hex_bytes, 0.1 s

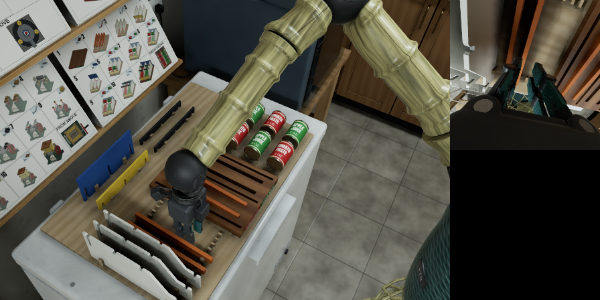R -52 930 557, 0 100 1, 52 -1 86, 22. Camera 1884, 3 75 66, 100 -4 0

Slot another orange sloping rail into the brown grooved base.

7FD7F17FD800800800CD0
